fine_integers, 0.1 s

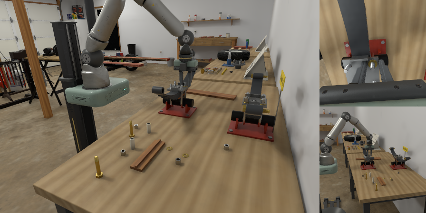R 527 115 945, 0 0 -100, 100 -1 0, 30. Base. Camera 829 -833 1216, -40 84 -37, 91 42 -3
52712,11497,94459,22334,22085,40,2953,0,0,0

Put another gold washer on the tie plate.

52740,11276,96959,22334,22081,50,3653,2,15,0
